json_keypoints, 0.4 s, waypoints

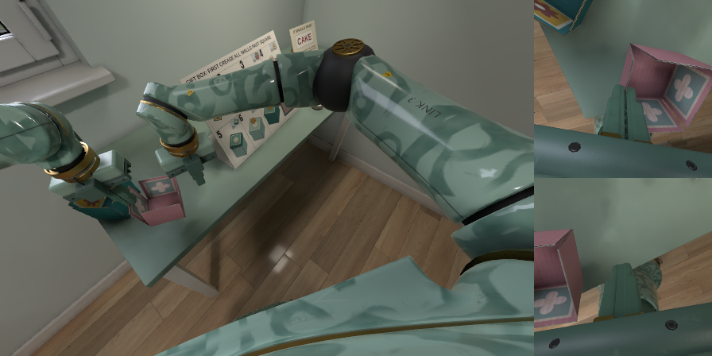R 478 49 922, 0 0 -100, 27 -96 0, 0. L 457 206 942, 1 -11 -99, 9 -99 11, 0. Base. Head -18 54. Camera 144 -22 1341, 55 -18 -81, -31 -95 0
{"right": {"points": [477.0, 48.5, 1041.8, 474.9, 58.1, 921.8, 480.2, 38.9, 921.8]}, "left": {"points": [455.9, 218.7, 1061.7, 458.0, 195.8, 943.4, 456.3, 216.0, 941.3]}, "base": [0.0, 0.0, 0.000], "head": [-0.319, 0.950]}

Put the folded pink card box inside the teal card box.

{"right": {"points": [477.2, 48.3, 1042.3, 475.2, 58.0, 922.3, 480.5, 38.7, 922.3]}, "left": {"points": [498.1, 269.9, 1121.7, 492.0, 249.8, 1003.1, 497.9, 269.2, 1001.2]}}
